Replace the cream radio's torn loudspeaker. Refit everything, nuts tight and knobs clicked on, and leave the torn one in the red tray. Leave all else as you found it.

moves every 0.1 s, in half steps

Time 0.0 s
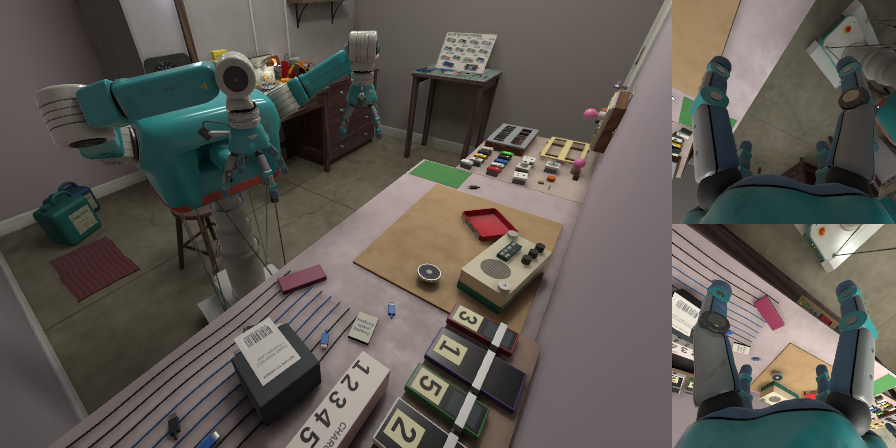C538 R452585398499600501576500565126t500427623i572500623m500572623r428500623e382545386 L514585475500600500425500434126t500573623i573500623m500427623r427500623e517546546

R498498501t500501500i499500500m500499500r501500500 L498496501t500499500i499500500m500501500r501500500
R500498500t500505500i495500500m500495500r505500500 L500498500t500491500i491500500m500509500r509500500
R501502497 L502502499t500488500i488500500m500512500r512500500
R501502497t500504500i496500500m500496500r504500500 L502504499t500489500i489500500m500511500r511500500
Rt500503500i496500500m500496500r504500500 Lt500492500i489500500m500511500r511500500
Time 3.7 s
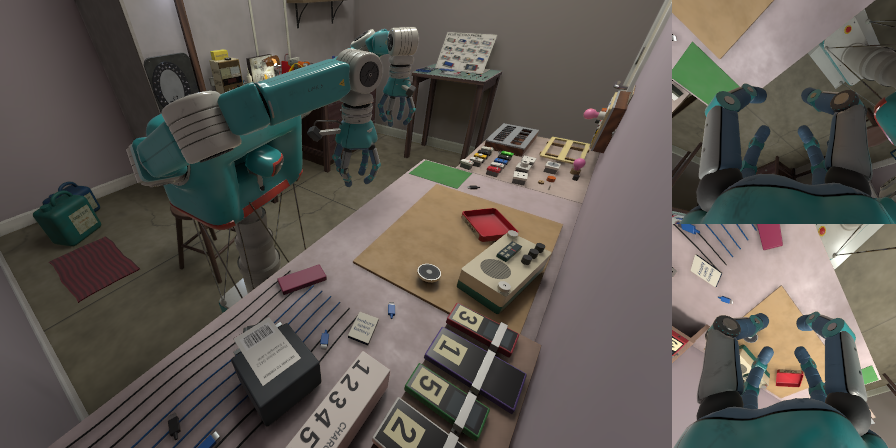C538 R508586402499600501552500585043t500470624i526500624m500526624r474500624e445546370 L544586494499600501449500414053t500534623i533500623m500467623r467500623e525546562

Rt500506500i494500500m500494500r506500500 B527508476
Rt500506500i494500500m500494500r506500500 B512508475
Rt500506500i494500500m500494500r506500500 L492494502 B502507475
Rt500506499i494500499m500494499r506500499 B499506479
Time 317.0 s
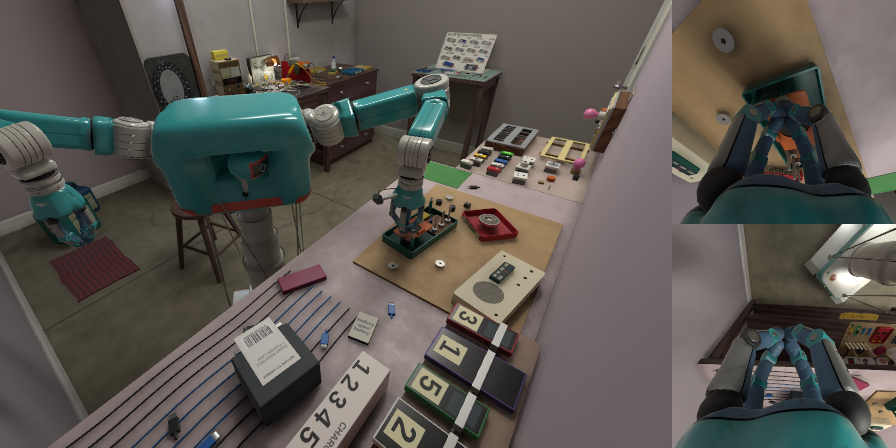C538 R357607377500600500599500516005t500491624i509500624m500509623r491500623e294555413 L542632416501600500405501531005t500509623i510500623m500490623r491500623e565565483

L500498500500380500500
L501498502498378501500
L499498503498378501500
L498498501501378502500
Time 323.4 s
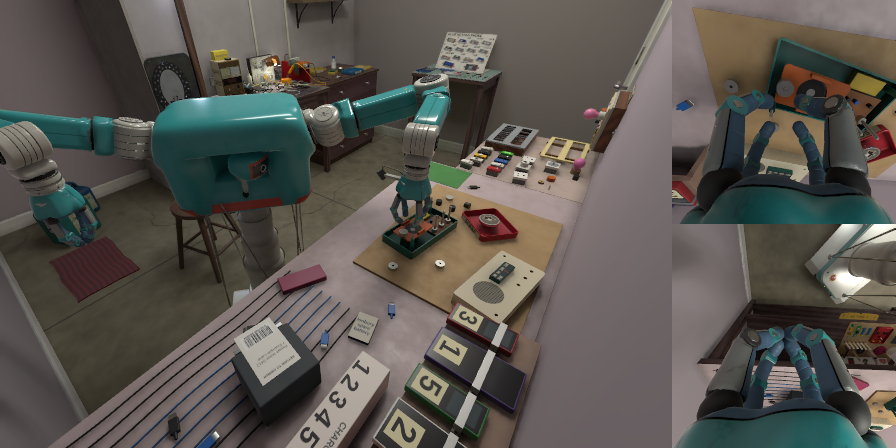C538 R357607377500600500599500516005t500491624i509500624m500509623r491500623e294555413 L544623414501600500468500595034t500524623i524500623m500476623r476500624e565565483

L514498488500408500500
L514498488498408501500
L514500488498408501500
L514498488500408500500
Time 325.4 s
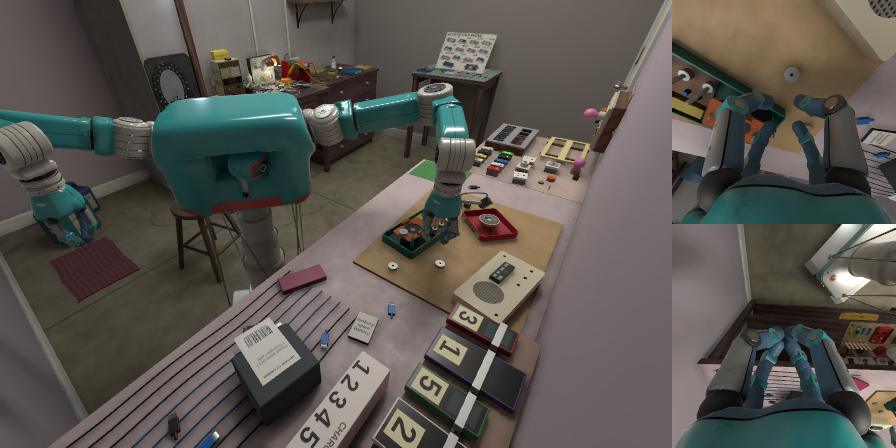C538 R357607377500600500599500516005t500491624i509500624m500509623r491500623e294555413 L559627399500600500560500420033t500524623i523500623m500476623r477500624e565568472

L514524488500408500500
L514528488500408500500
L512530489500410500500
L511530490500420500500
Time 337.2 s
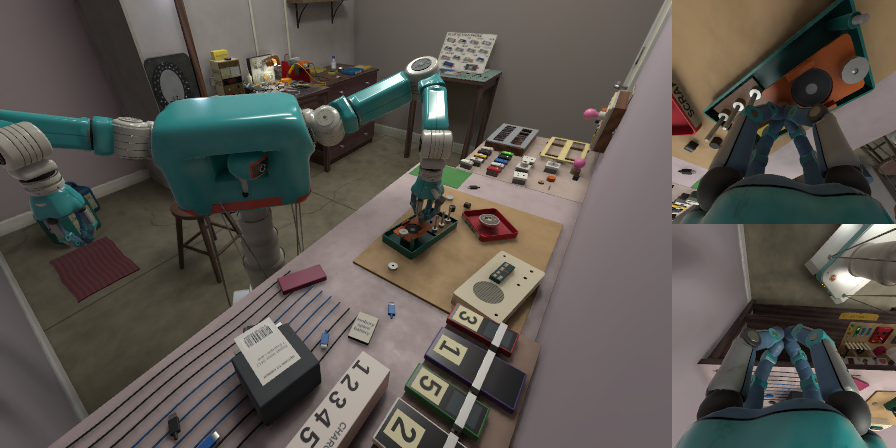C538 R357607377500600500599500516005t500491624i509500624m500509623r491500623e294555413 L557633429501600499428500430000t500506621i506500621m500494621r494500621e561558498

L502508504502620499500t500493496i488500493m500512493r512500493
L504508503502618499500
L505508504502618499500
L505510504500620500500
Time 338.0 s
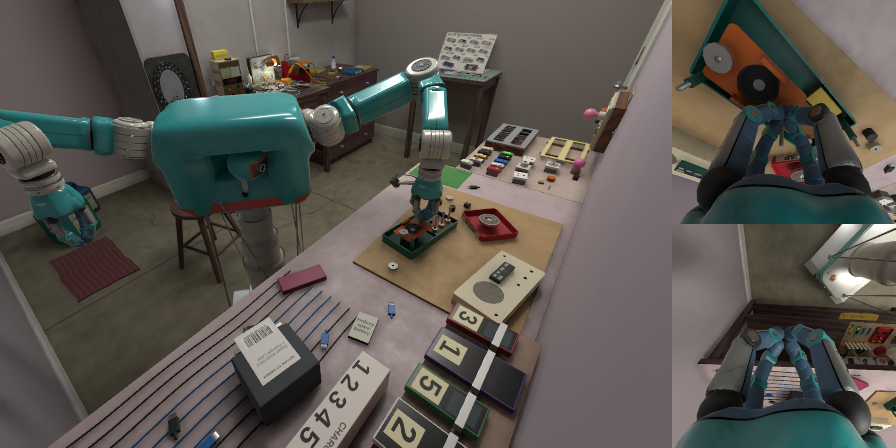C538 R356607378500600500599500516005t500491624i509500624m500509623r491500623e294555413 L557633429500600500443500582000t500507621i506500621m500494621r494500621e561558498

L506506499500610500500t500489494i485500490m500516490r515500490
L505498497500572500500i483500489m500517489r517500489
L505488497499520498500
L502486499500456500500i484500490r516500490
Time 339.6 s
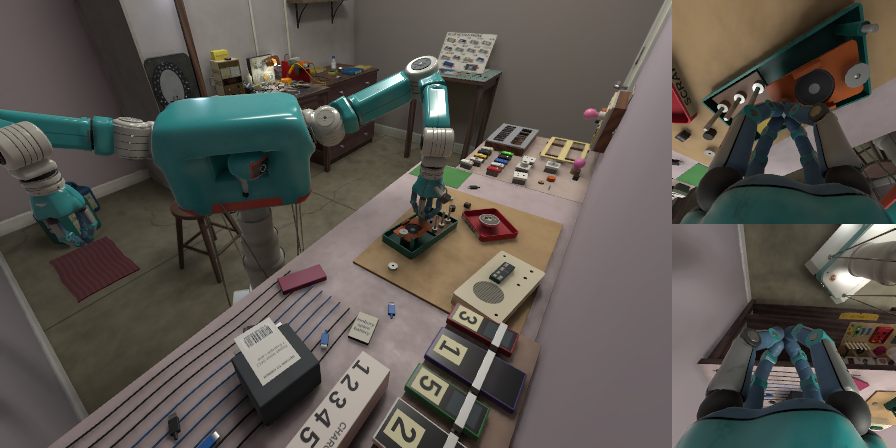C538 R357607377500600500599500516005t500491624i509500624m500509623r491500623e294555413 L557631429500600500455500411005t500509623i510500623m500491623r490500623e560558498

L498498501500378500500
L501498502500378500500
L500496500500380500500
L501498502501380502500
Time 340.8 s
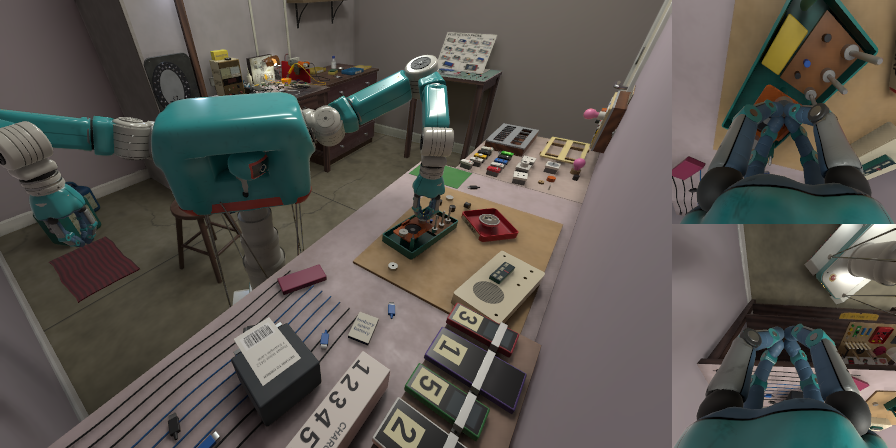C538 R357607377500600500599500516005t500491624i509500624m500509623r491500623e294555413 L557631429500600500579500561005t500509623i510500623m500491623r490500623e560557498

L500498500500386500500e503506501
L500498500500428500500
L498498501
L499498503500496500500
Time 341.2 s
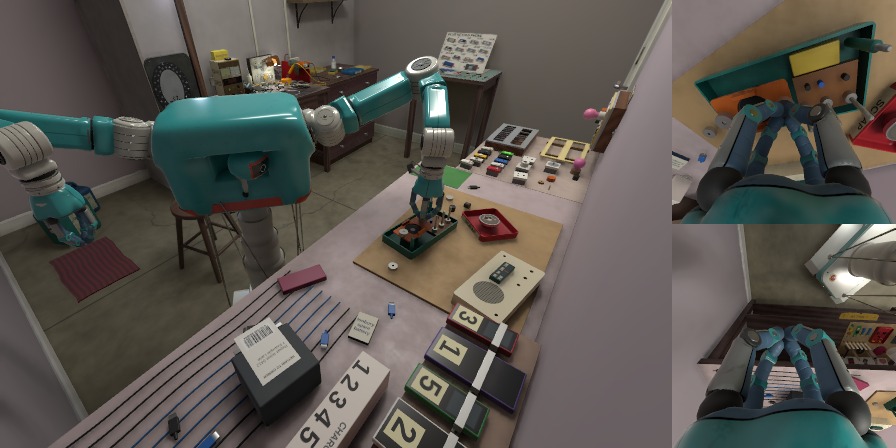C538 R357607377500600500599500516005t500491624i509500624m500509623r491500623e294555413 L557632429500600500536500593005t500509623i510500623m500491623r490500623e560557498

hold
hold
L500508500
L500518500500508500500
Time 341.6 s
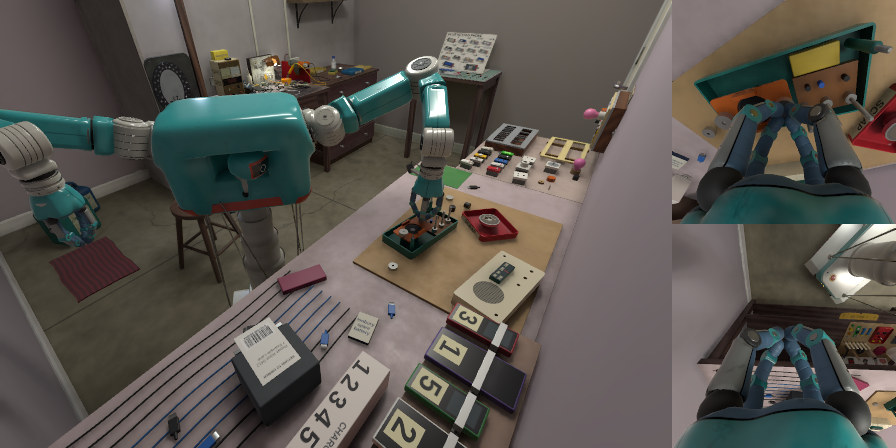C538 R357607377500600500599500516005t500491624i509500624m500509623r491500623e294555413 L557632429500600500536500593005t500509623i510500623m500491623r490500623e560557498

L501514502500550500500
L501514502500596500500
L501512502500618500500
L501512502502622499500
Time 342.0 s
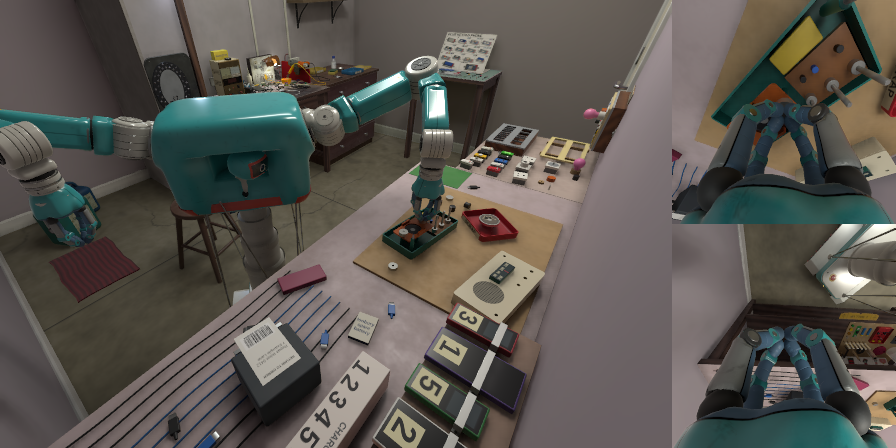C538 R356607378500600500599500516005t500491624i509500624m500509623r491500623e294555413 L557632429500600499581500559005t500509623i510500623m500491623r491500623e560557498

L501512502502622499500
L503512501500622500500
L503512501500624500500
L502512499499624498500t500500501i499500500
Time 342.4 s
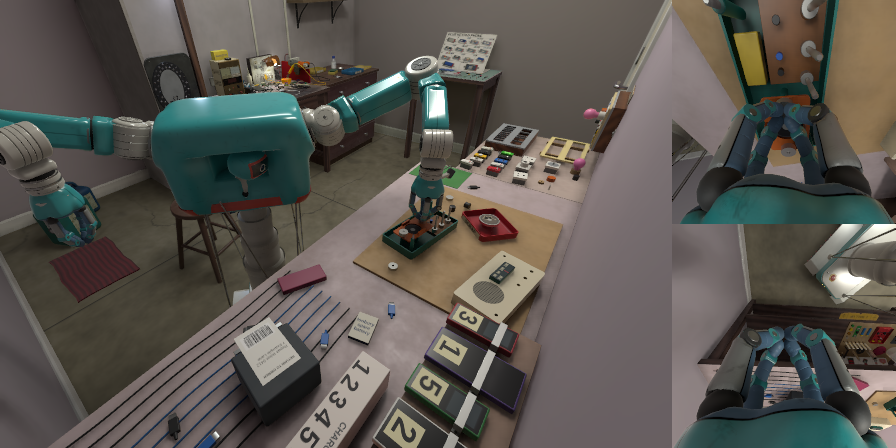C538 R356607378500600500599500516005t500491624i509500624m500509623r491500623e294555413 L557632429500600500596500474005t500509623i510500623m500491623r491500623e560557498

L502512499500622500500
L502512499500622500500
L502512499500624500500
L502512499500624500500
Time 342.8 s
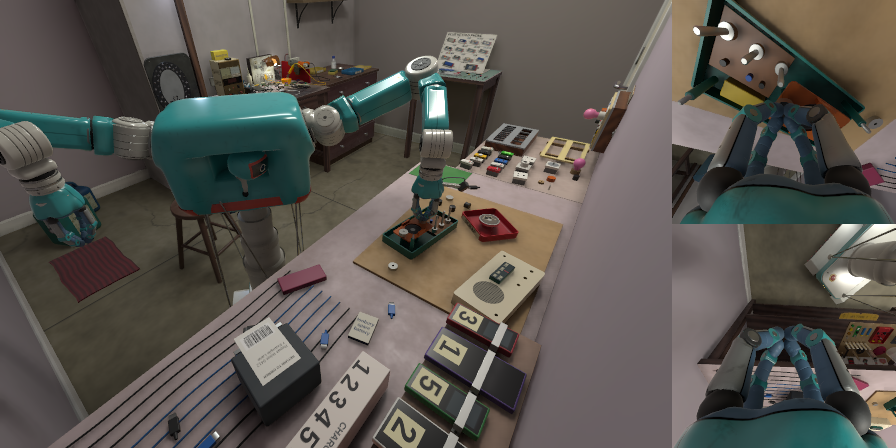C538 R357607378500600500599500516005t500491624i509500624m500509623r491500623e294555413 L557632429500600500540500408004t500508623i509500623m500490623r491500623e560557498

L501512497500624500500
L501512497498624501500t500502500
L501512497498624501500t500502501m500501500
L501512497500622500500
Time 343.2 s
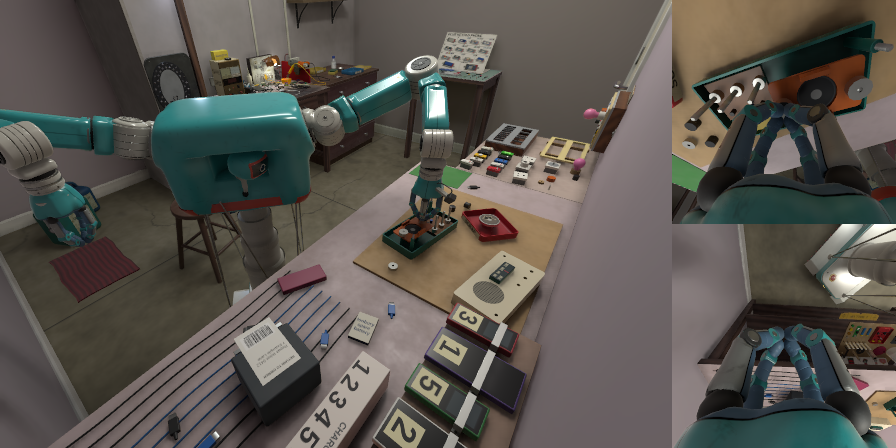C538 R357607378500600500599500516005t500491624i509500624m500509623r491500623e294555413 L557633429500600500452500412005t500509623i509500623m500490623r491500623e560557498

L501512497500622500500t500501500i501500500m500502500
L499512498500624500500e504510500
L499512498498624501500
L499512498498624501500t500501501
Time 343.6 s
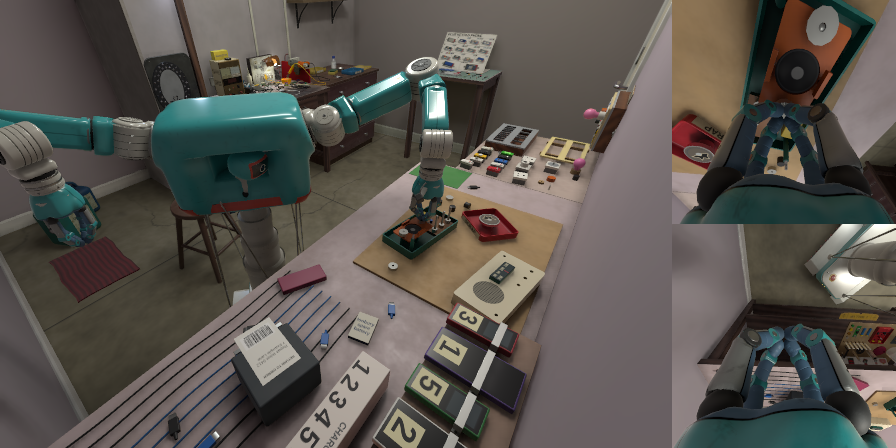C538 R357607378500600500599500516005t500491624i509500624m500509623r491500623e294555413 L557633429501600500402501482005t500509623i509500623m500490623r491500623e561558498

L499512498500622500500
L499512498500622500500m500502501
L499512498501624502500
L499512498500624500500
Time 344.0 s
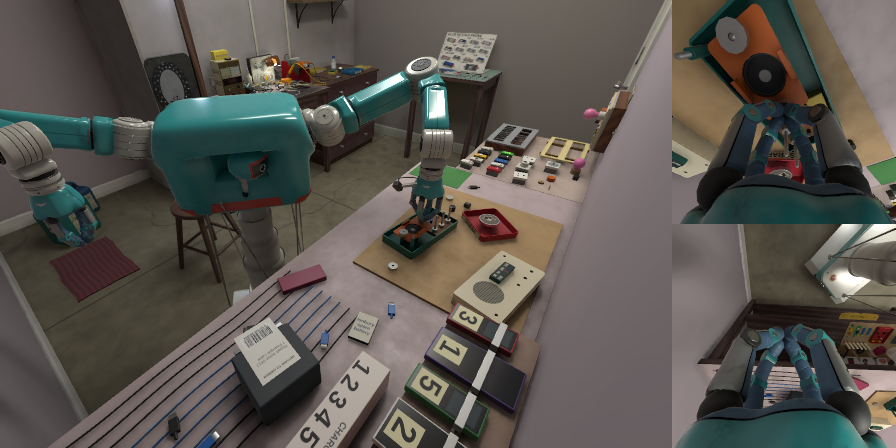C538 R357607378500600500599500516005t500491624i509500624m500509623r491500623e294555413 L557633429501600500425501566004t500509623i510500623m500492623r491500623e561558498

L498514501500624500500
L498512501500616500500m500499500
L498502501501572502500
L498492501501520502500
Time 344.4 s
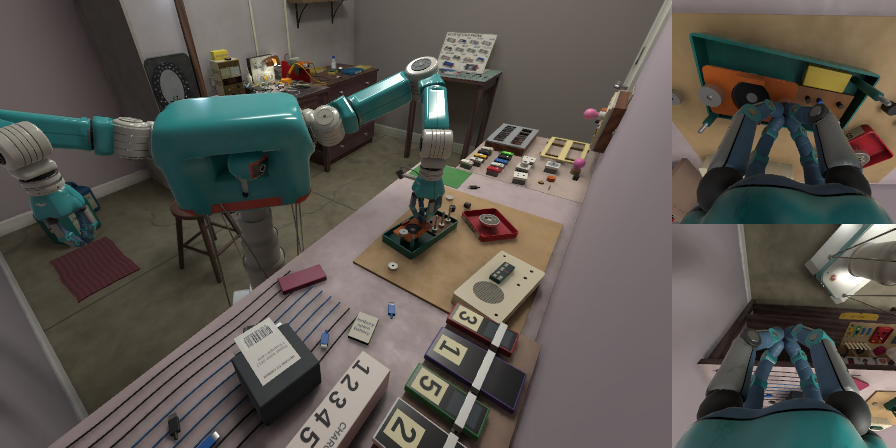C538 R357607377500600500599500516005t500491624i509500624m500509623r491500623e294555413 L557632429500600500490500600004t500509623i510500623m500492623r491500623e560558498

L500490500500456500500
L501492502500406500500
L499498503501384502500
L500498500501380502500
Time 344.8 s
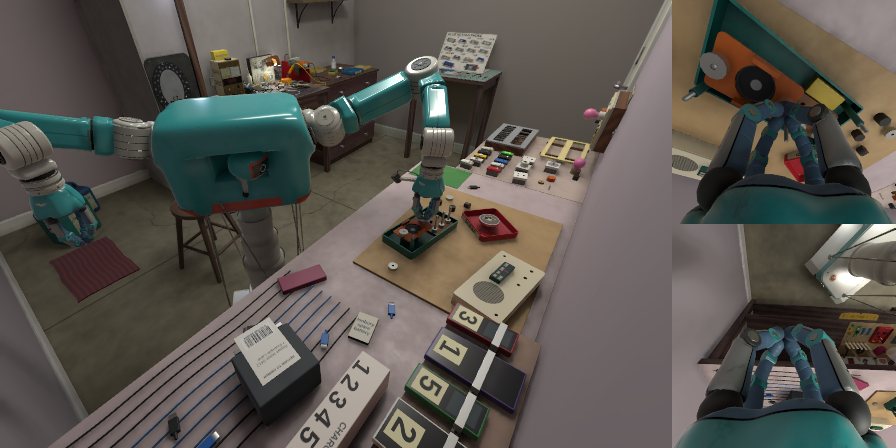C538 R357607377500600500599500516005t500491624i509500624m500509623r491500623e294555413 L557632429500600500439500580005t500510624i510500623m500491624r490500623e560557498

L500498500500378500500
L501498502500378500500
L499498503500378500500e503506501
L498498501501380502500
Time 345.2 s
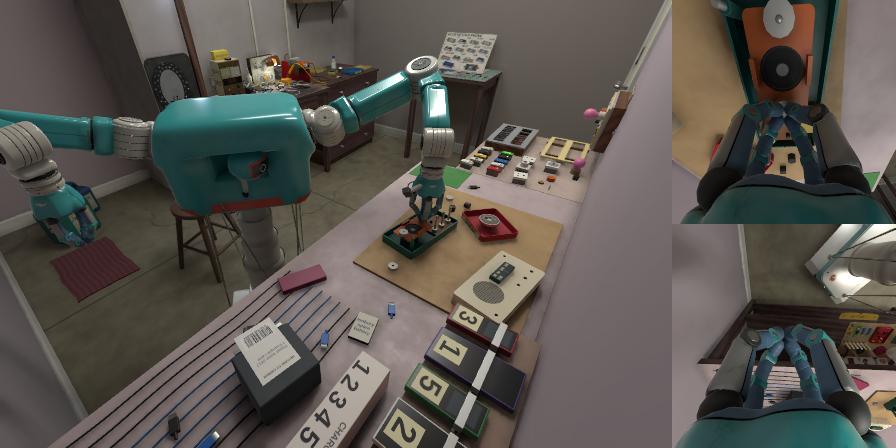C538 R357607377500600500599500516005t500491624i509500624m500509623r491500623e294555413 L557632429500600500400500502005t500510624i510500623m500491624r490500623e560558499

L499496498500380500500
L501498502500378500500
L501498502500378500500
L499498503501378502500
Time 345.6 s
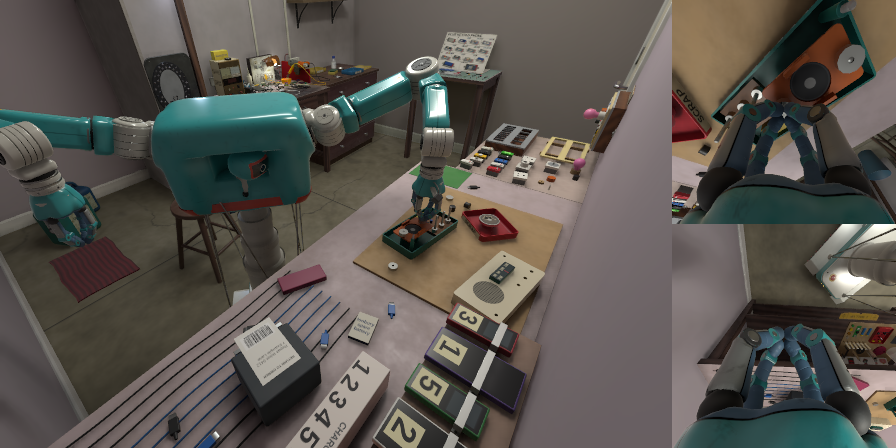C538 R357607377500600500599500516005t500491624i509500624m500509623r491500623e294555413 L557631429500600500436500423005t500510624i510500623m500491624r490500623e560558498

L498498501501380502500
L500498500500380500500
L501498502500378500500
L501498502500378500500
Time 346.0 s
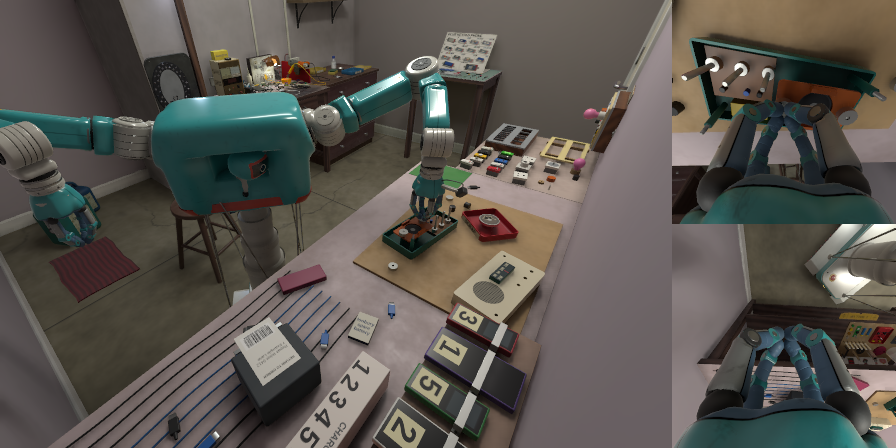C538 R357607377500600500599500516005t500491624i509500624m500509623r491500623e294555413 L557632429500600500521500402005t500510624i510500623m500491624r490500623e560557498

L500498500500378500500
L498498501501378502500
L498498501501380502500
L501498502500380500500
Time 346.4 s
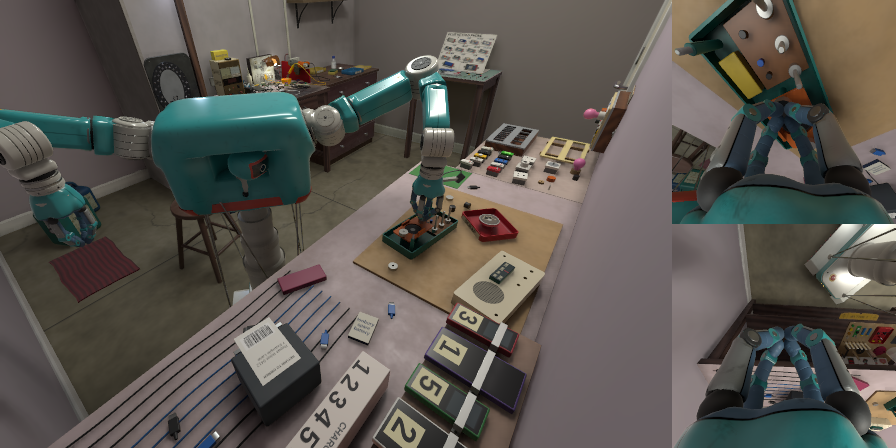C538 R357607377500600500599500516005t500491624i509500624m500509623r491500623e294555413 L557632429500600500589500455005t500510624i510500623m500491624r490500623e560557498

L501498502500378500500
L500498500501378502500
L498498501501378502500
L498498501501378502500e503506501
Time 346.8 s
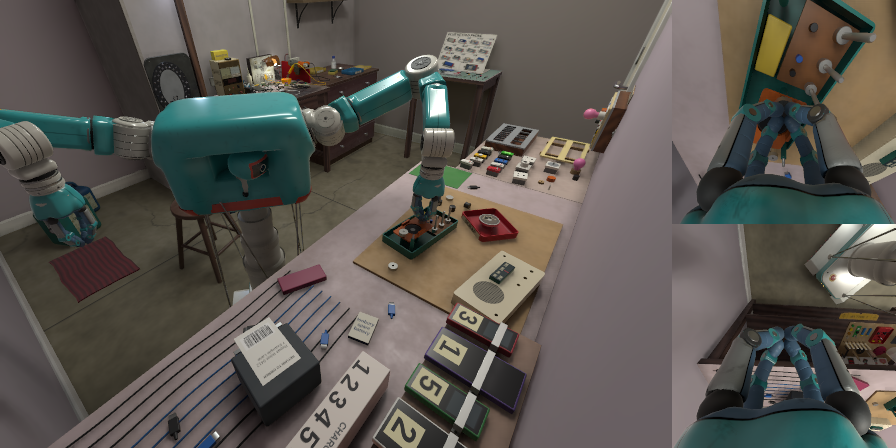C538 R357607377500600500599500516005t500491624i509500624m500509623r491500623e294555413 L557632429500600500591500542005t500510624i510500623m500491624r490500623e560556498

L501496502500378500500
L500496500500388500500
L501498502500430500500
L498498501500474500500
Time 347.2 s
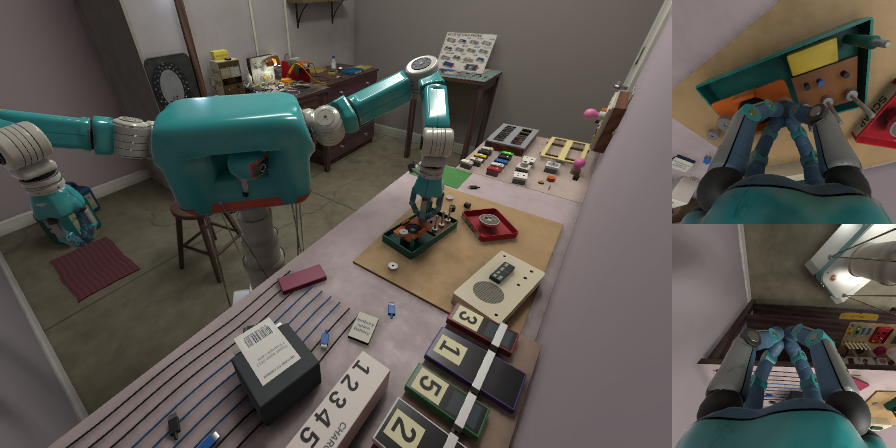C538 R357607377500600500599500516005t500491624i509500624m500509623r491500623e294555413 L557632429500600500538500593005t500510624i510500623m500491624r490500623e560557498

hold
hold
L500510500
L501518502500508500500
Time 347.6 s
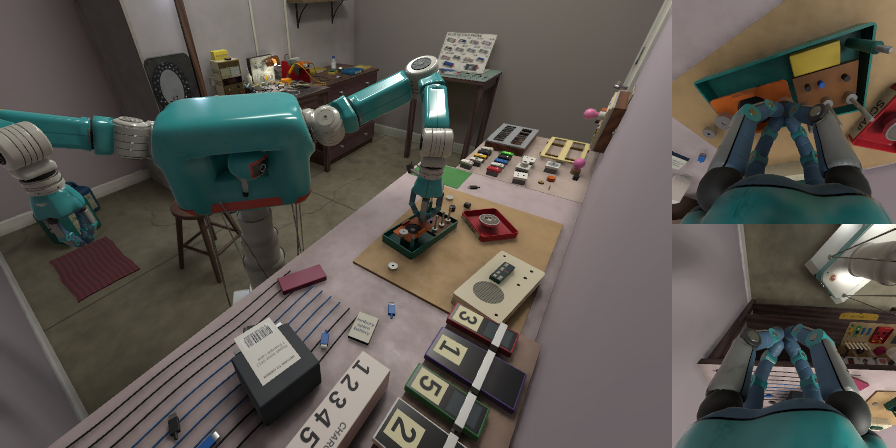C538 R357607377500600500599500516005t500491624i509500624m500509623r491500623e294555413 L557632429500600500536500593005t500510624i510500623m500491624r490500623e560557498

L501514502500550500500
L501514502500594500500
L501514502503618501500t500499500
L501514502502622499500
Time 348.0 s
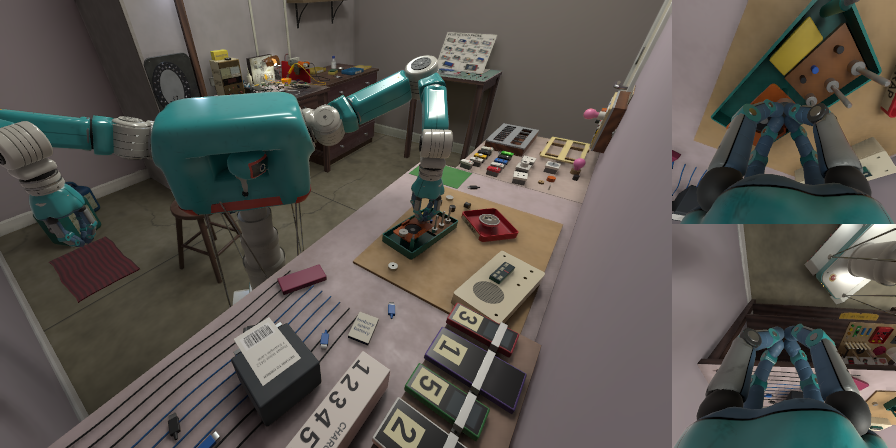C538 R356607378500600500599500516005t500491624i509500624m500509623r491500623e294555413 L557633429501600500581500559005t500509623i510500623m500491623r491500623e561557498

L503514501500622500500
L503514501500624500500
L502512499500624500500i499500500
L502512499500622500500t500501500
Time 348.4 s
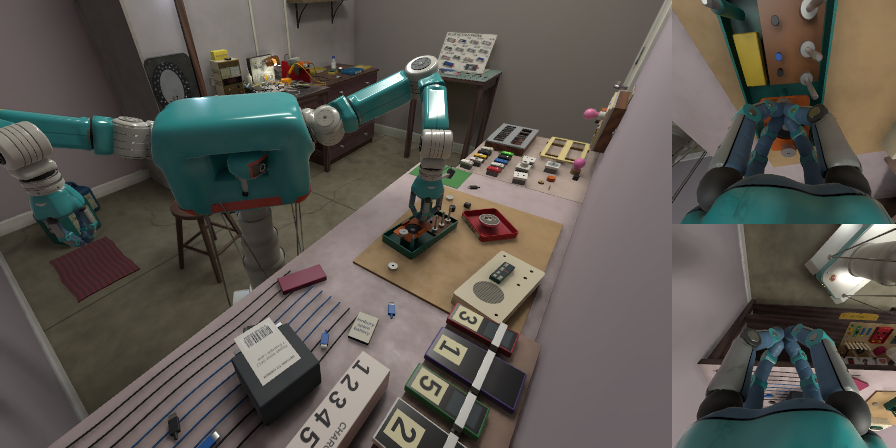C538 R356607378500600500599500516005t500491624i509500624m500509623r491500623e294555413 L557633429500600500596500474004t500508623i510500623m500491623r491500623e560557498

L502512499500622500500
L502512499500624500500
L502512499500624500500
L502512499500624500500
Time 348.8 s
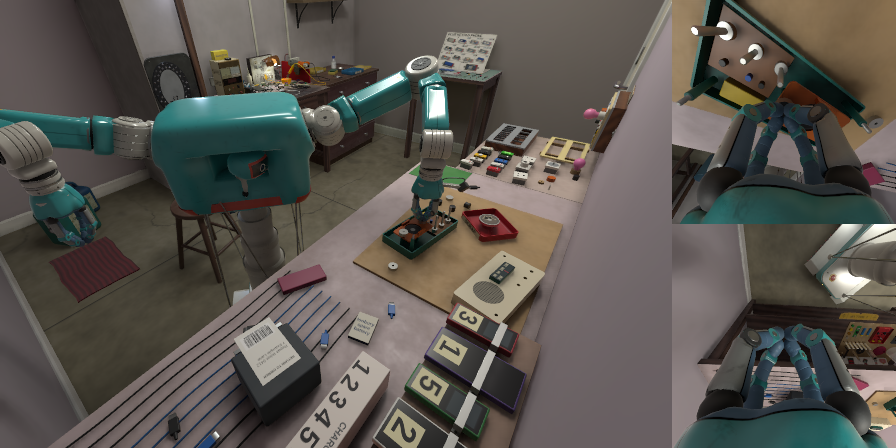C538 R357607378500600500599500516005t500491624i509500624m500509623r491500623e294555413 L557633429500600500539500408004t500509623i509500623m500491623r491500623e560557498

L502512499499624498500
L501512497497622499500
L501512497498622501500i499500501
L501512497500624500500r498500501e505512497
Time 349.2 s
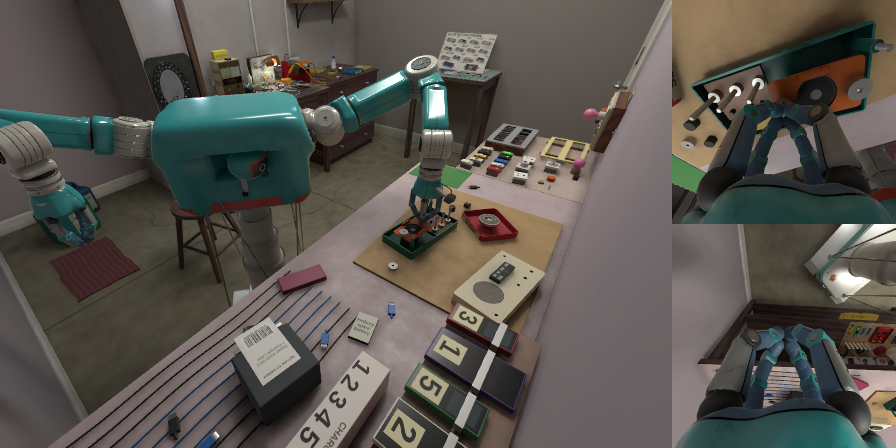C538 R357607378500600500599500516005t500491624i509500624m500509623r491500623e294555413 L557633429500600500453500412004t500509623i509500623m500491623r492500623e560557498

L502512499500624500500i500500501m500499501
L502512499500624500500i501500501
L503512501500622500500i502500501
L503512501500622500500
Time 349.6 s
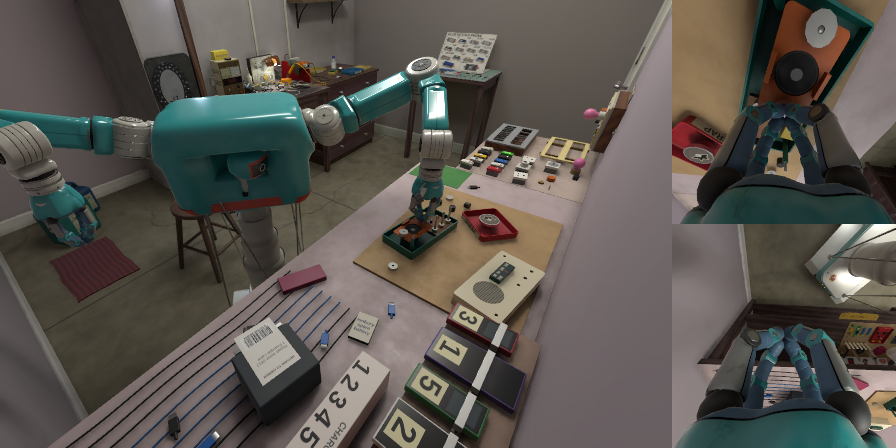C538 R356607378500600500599500516005t500491624i509500624m500509623r491500623e294555413 L557633429501600500402500482004t500509623i507500623m500492623r491500623e561558498

L503512501500624500500i503500501
L501512502500624500500
L501512502500624500500i502500501
L501512502502624499500i502500501
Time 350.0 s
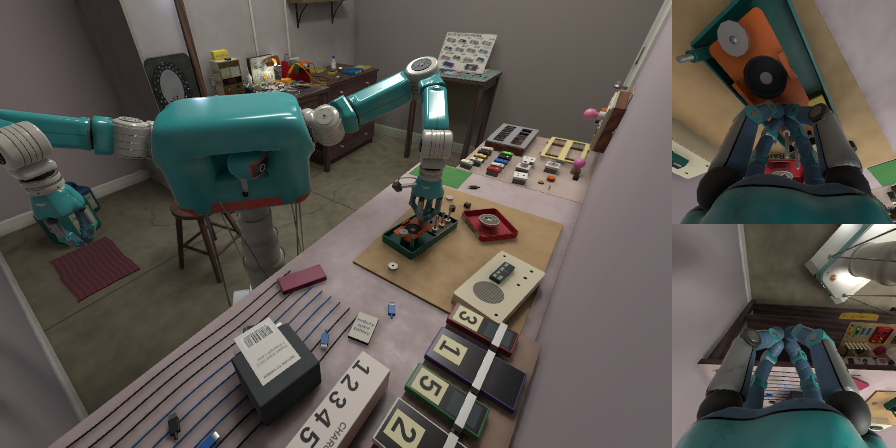C538 R357607378500600500599500516005t500491624i509500624m500509623r491500623e294555413 L557633429500600499425501566003t500509623i508500623m500492623r491500623e561558498

L502512504502624499500m500498501
L502510504502614499500t500501501
L502502504500572500500i503500501r497500502
L502492504501520502500
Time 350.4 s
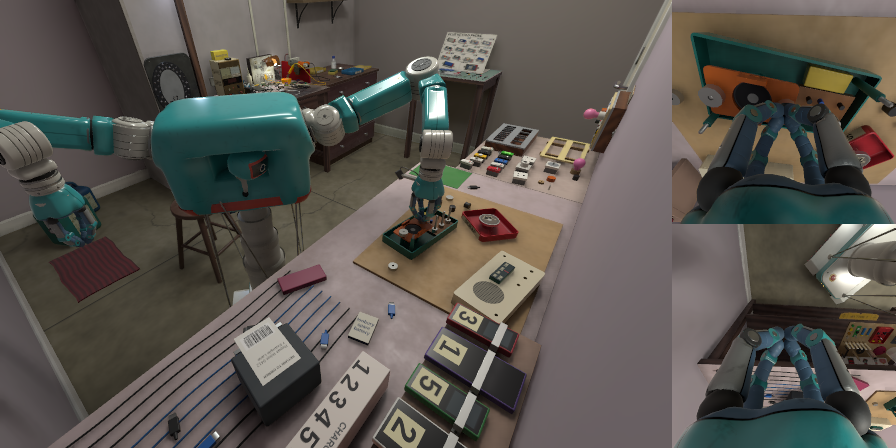C538 R357607377500600500599500516005t500491624i509500624m500509623r491500623e294555413 L557633429501600500487501599004t500509623i508500623m500491623r491500623e561558498

L501490502501458502500i502500501m500498501
L501492502500408500500i499500500m500499500r499500500
L501496502502384499500m500501500r501500499
L500498500500378500500
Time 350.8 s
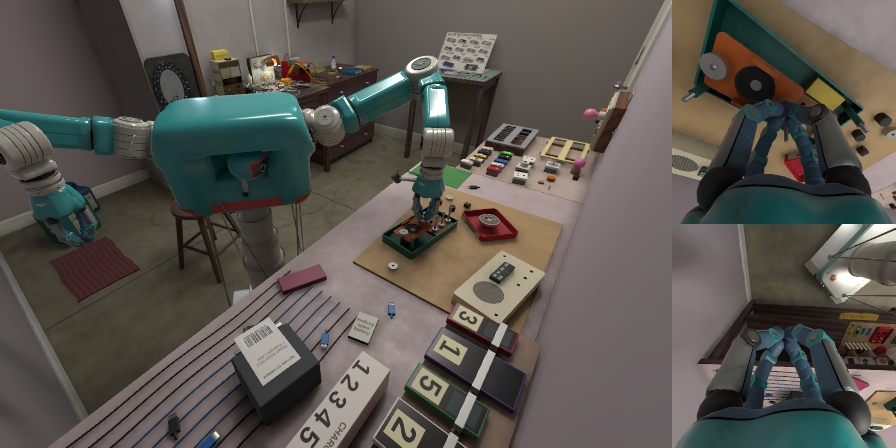C538 R357607377500600500599500516005t500491624i509500624m500509623r491500623e294555413 L557632429500600500440500580006t500510624i510500624m500490624r489500624e560557498

L500500500500378500500t500499500
L499498503500378500500r501500500
L499498503501378502500e502506504
L500498500501380502500
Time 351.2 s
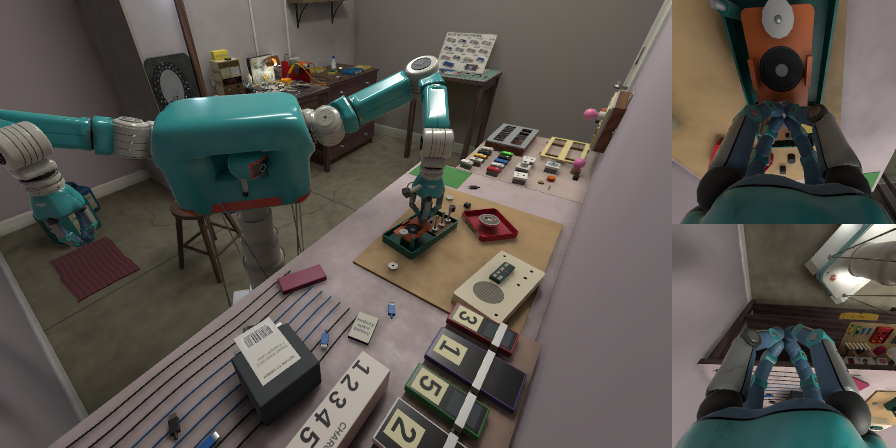C538 R357607377500600500599500516005t500491624i509500624m500509623r491500623e294555413 L557632429500600500400500502005t500509624i509500623m500491624r490500624e560557498

L499496498500390500500
L499498503500434500500
hold
hold
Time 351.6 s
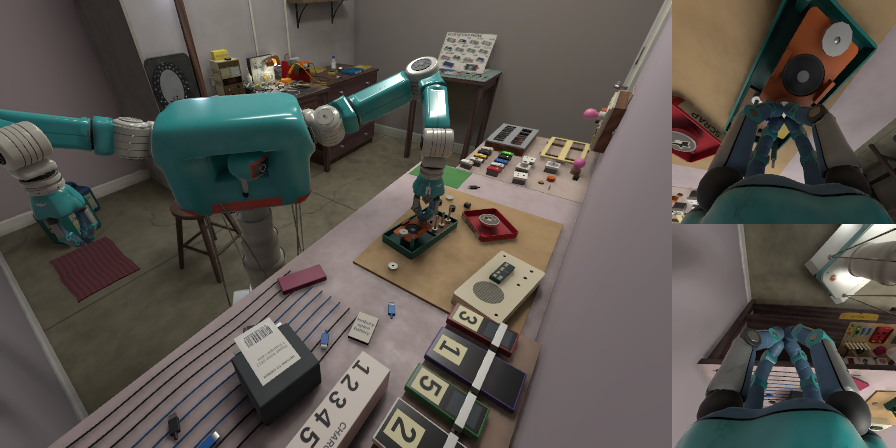C538 R357607377500600500599500516005t500491624i509500624m500509623r491500623e294555413 L557632429500600500412500452005t500509624i509500623m500491624r491500624e560558498

L501498502500486500500
L501498502500472500500
L501498502500466500500
L501498502500460500500
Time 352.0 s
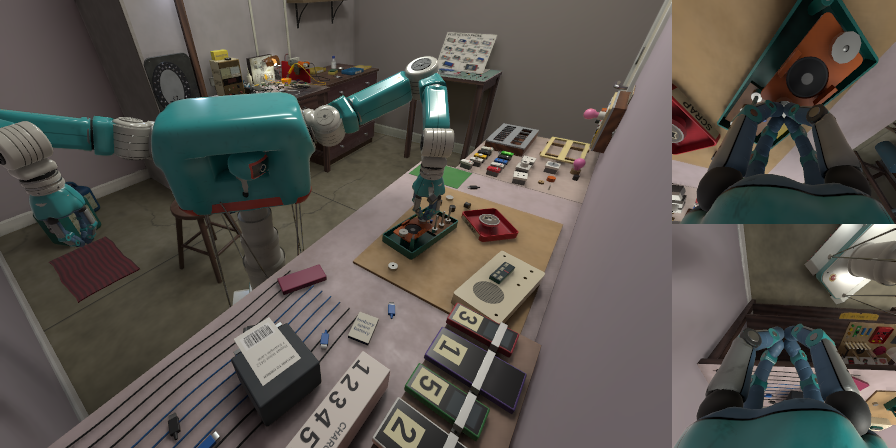C538 R357607377500600500599500516005t500491624i509500624m500509623r491500623e294555413 L557632429500600500421500438005t500509624i509500623m500491624r491500624e560557498

L498498501500430500500
L498498501500398500500
L501498502500384500500
L501498502500380500500
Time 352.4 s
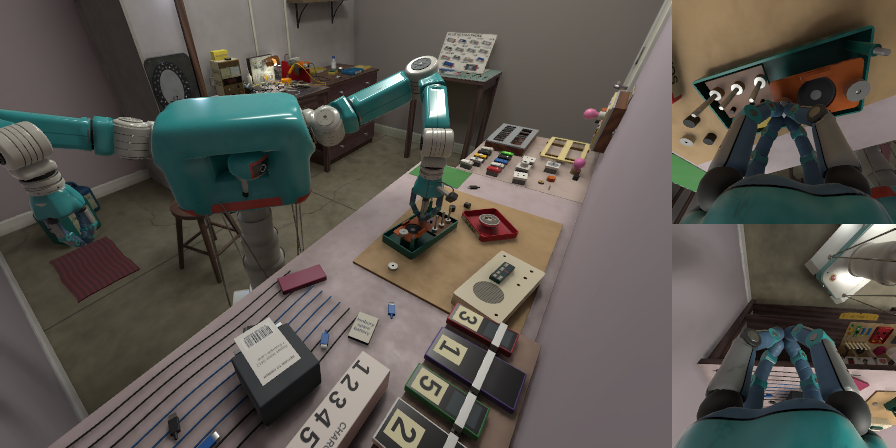C538 R357607377500600500599500516005t500491624i509500624m500509623r491500623e294555413 L557632429500600500476500403005t500509624i509500623m500491624r491500624e560557498

L498498501501378502500
L498498501501378502500
L500498500500378500500
L501498502500380500500
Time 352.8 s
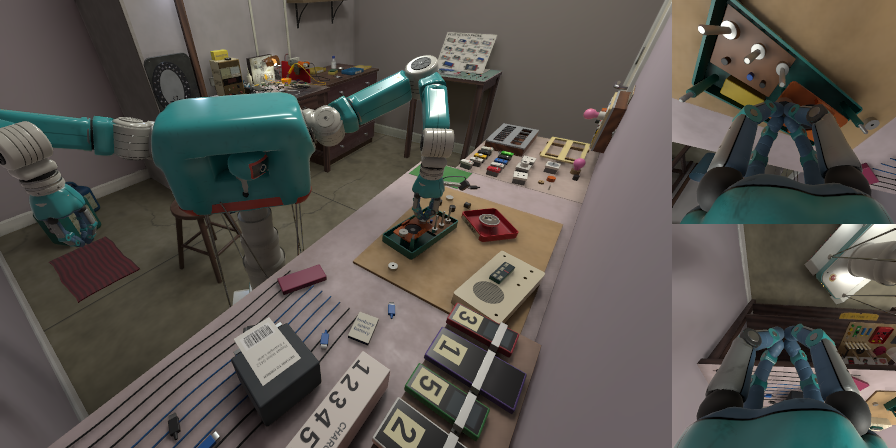C538 R357607377500600500599500516005t500491624i509500624m500509623r491500623e294555413 L557632429500600500562500421005t500509624i509500623m500491624r491500624e560557498

L499498503500380500500
L498498501501378502500
L500498500501378502500
L500498500500378500500
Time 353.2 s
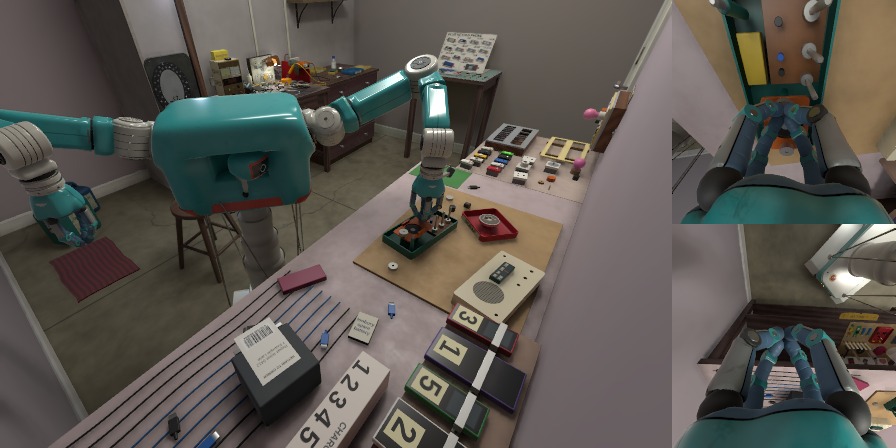C538 R357607377500600500599500516005t500491624i509500624m500509623r491500623e294555413 L557632429500600500600500499005t500509624i509500623m500491624r491500624e560556498

L500496500500380500500e503506501
L501496502501380502500
L500498500501378502500
L499502503500386500500
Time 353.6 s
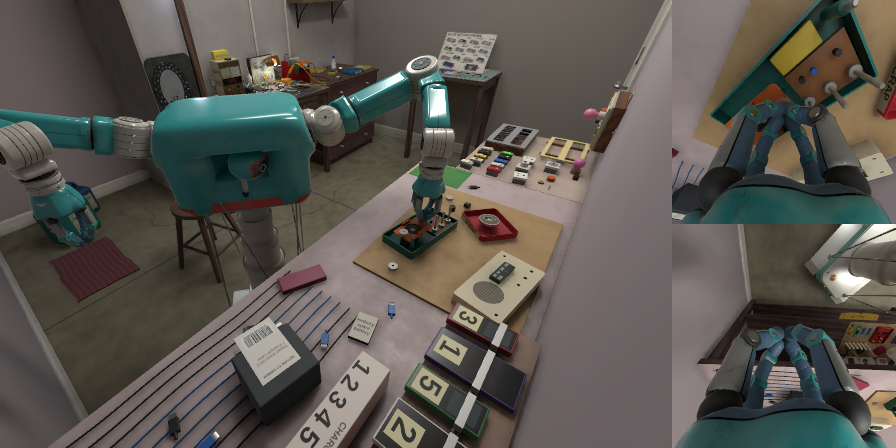C538 R357607377500600500599500516005t500491624i509500624m500509623r491500623e294555413 L557632429500600500563500578005t500509624i509500623m500491624r491500624e560557498

L498512501500428500500
L499522503500482500500
L501522502500546500500
L501522502501596502500
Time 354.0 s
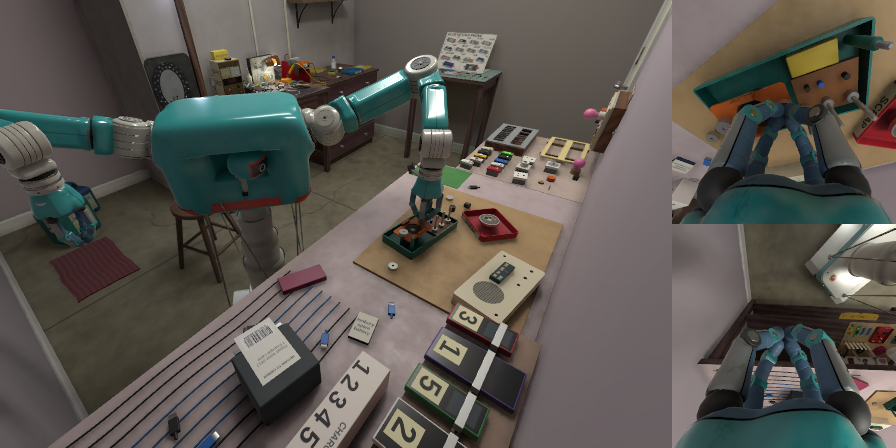C538 R356607378500600500599500516005t500491624i509500624m500509623r491500623e294555413 L557633429501600499541500591004t500509623i509500623m500491623r491500623e560557498

L500520500503618501500t500501500
L500520500502624499500
L501520502500626500500m500499500
L501520502500626500500
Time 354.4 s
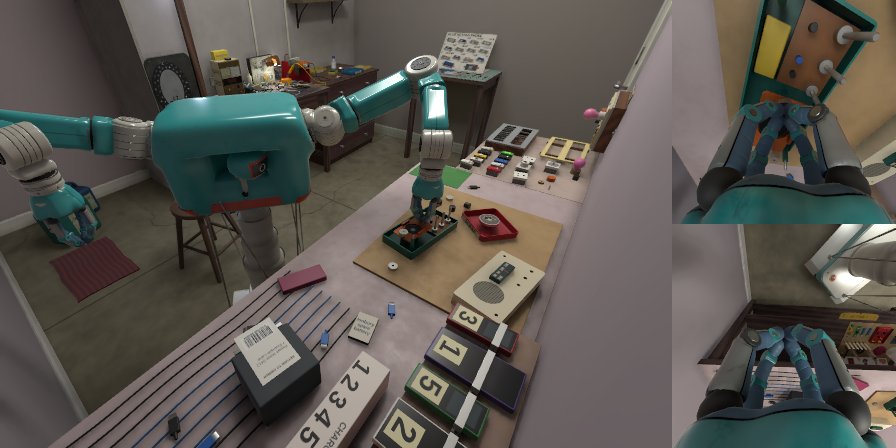C538 R356607378500600500599500516005t500491624i509500624m500509623r491500623e294555413 L557633429501600499598499519003t500509623i509500623m500492623r491500623e560557498

L501520502500624500500r499500500
L501520502502624499500i501500501
L502520504502624499500i502500501m500498501r498500501
L502518504503626501500t500502502i503500502
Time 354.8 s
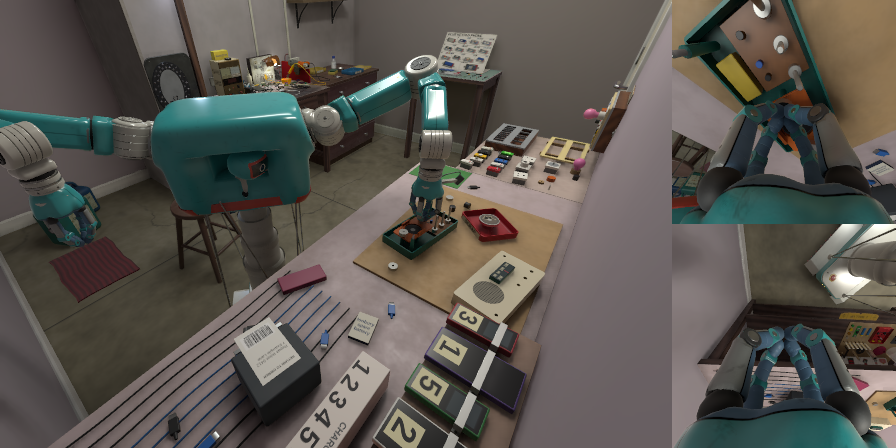C538 R356607378500600500599500516005t500491624i509500624m500509623r491500623e294555413 L557633429501600499576499435002t500508622i508500622m500492622r492500622e560557498

L502518504503626501500t500503502
L502518504500624500500m500498502r498500502
L502520504500624500500t500504502
L502520504502624499500m500497502
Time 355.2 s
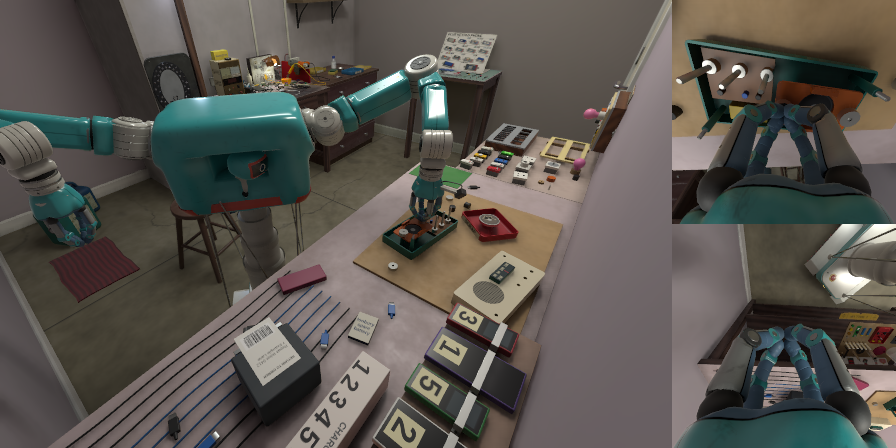C538 R356607378500600500599500516005t500491624i509500624m500509623r491500623e294555413 L557633429501600499496499400003t500508622i508500622m500492622r492500622e560557498

L502520504502624499500t500504502m500497502r497500502
L502520504502624499500i503500502
L503520505502626499500
L503520505502626499500t500504502m500496503e505514497
